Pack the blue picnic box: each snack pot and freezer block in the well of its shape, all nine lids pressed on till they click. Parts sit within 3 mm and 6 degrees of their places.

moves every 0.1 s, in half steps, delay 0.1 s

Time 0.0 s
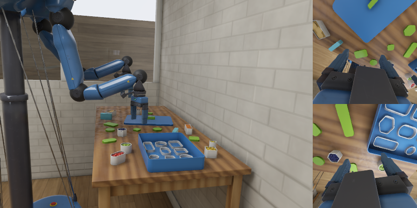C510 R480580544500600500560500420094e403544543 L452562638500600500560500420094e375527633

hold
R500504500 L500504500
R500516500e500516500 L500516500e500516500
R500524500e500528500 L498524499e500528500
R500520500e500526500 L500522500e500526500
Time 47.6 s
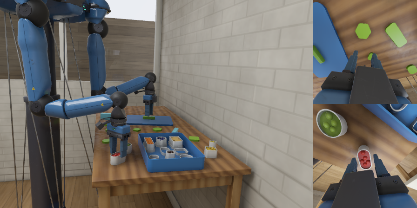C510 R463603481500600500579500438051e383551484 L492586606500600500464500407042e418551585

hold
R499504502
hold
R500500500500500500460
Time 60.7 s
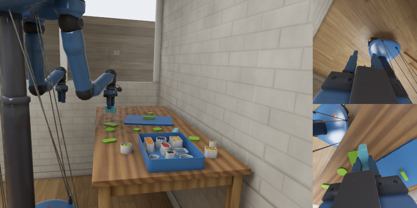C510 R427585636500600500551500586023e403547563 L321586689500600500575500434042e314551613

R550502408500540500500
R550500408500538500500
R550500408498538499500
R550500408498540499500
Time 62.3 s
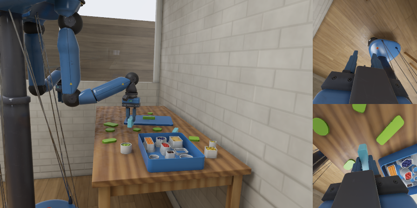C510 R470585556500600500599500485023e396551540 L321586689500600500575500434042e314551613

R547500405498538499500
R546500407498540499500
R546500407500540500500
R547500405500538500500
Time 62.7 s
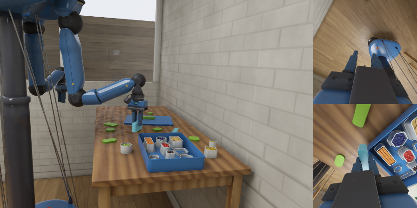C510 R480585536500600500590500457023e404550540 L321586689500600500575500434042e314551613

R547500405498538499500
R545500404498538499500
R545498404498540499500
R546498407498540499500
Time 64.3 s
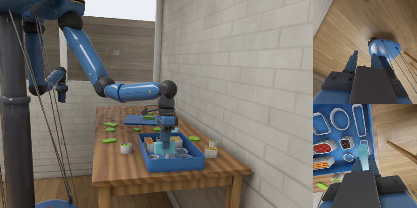C510 R511587472500600499521499402023e442532512 L321586689500600500575500434042e314551613

R500502500
hold
hold
hold
R496524498503502499500
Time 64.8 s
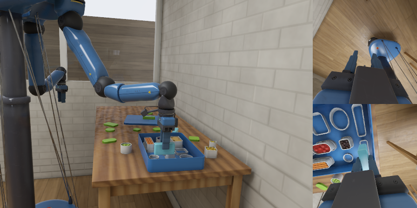C510 R511588472500600499521499402023e442532513 L321586689500600500575500434042e314551613

R493550497
R494554499
R498546499
R500538500
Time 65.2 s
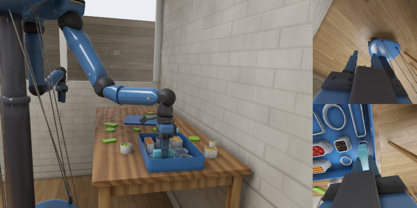C510 R510597472500600501520501402023e442532512 L321586689500600500575500434042e314551613

R500528500
R500514500
hold
hold
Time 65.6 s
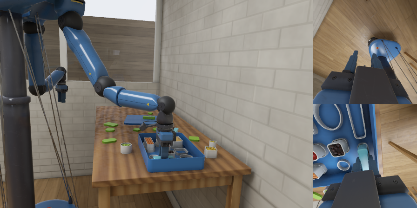C510 R510602472500600500520500402023e442532512 L321586689500600500575500434042e314551613

hold
R500502500500500500510
R500502500500500500507
hold
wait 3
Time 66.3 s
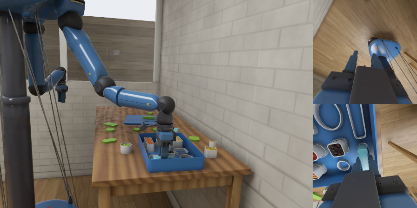C510 R510602472500600500520500402023e442532512 L321586689500600500575500434042e314551613

hold
hold
R500484500
R499458502
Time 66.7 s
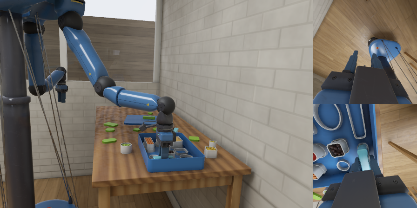C510 R510602472500600500520500402030e442532512 L321586689500600500575500434042e314551613

R482448516
R453460542
R430476563500498500536
R422490572
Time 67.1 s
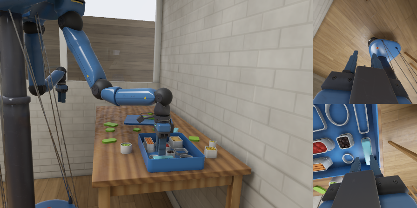C510 R504593477500600500520500402030e432540519 L321586689500600500575500434042e314551613

R418498575502496501500
R417502577
R418504575
R419504573501498503500
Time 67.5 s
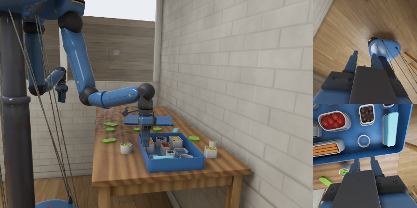C510 R486592494501600500522500402048e413548531 L321586689500600500575500434042e314551613

R426506568501496503500
R434508560
R449512545500498500500
R467514529
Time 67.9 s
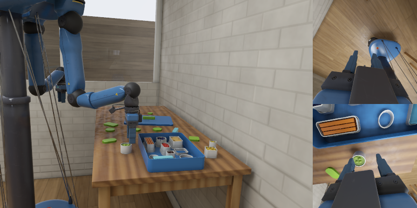C510 R471593508500600500524500403066e397551539 L321586689500600500575500434042e314551613

R482514516
R493510506
hold
R502502501
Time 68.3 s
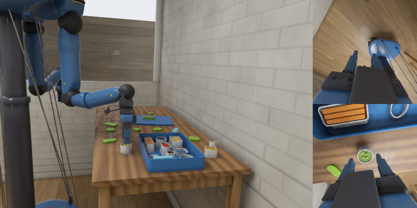C510 R467596510500600500524500403066e394551540 L321586689500600500575500434042e314551613

hold
hold
hold
R501520498
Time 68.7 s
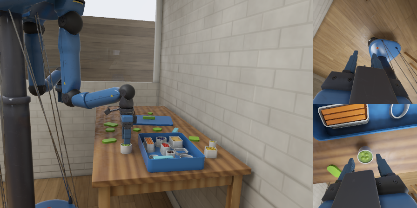C510 R468596511500600500524500403066e395551540 L321586689500600500575500434042e314551613

R501542498500498500500
R500542500
R500530500
R500514500
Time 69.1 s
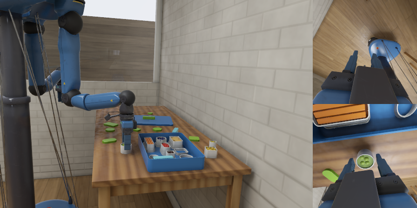C510 R468604510500600500525500403066e394551540 L321586689500600500575500434042e314551613

R498504499
hold
R500500500500500500460
R500500500500500500460
R500500500500500500460
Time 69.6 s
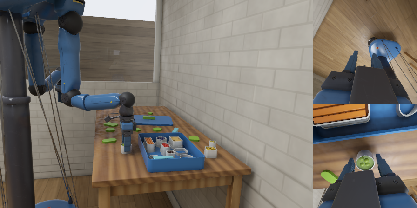C510 R468605510500600500525500403066e394551540 L321586689500600500575500434042e314551613

hold
R500498500500500500460
R500498500500500500490
R500498500500500500490
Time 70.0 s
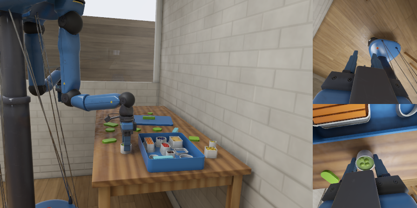C510 R468605510500600500525500403051e394551540 L321586689500600500575500434042e314551613

R500500500500500500490
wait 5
R501474498
R503448493500498500500
R511432476500494500500
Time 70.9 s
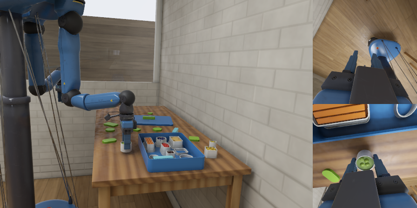C510 R468599510500600500526500403051e395551540 L321586689500600500575500434042e314551613

R518428455502488501500
R527444433502482501500
R535464417499478502500
R538484410499478502500
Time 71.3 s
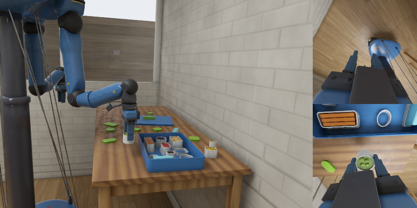C510 R474587496500600501538501407051e407550533 L321586689500600500575500434042e314551613

R539494408498478499500
R535498417498478499500
R528498432498480499500
R520500450498486499500
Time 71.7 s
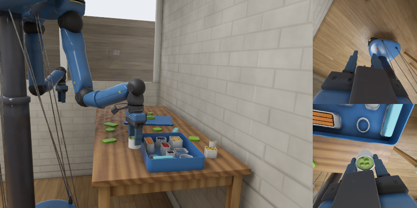C510 R482587478500600501552501415051e418546523 L321586689500600500575500434042e314551613

R514500464498492499500
R508500482
R502500496500498500500
hold
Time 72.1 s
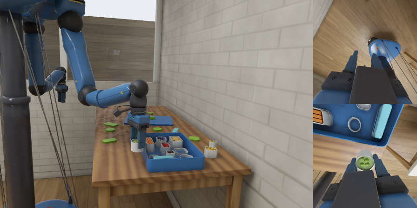C510 R484587474500600500556500417051e421545520 L321586689500600500575500434042e314551613

hold
B500499501
B501494506
B502483515
B503472525
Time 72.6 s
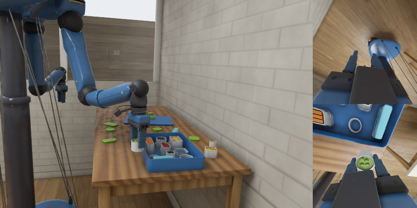C510 R486587475500600500557500418051e425545520 L321586688500600500576500435042e316551610

B504462533
B506455539
R506504496 B506451542
B506451543
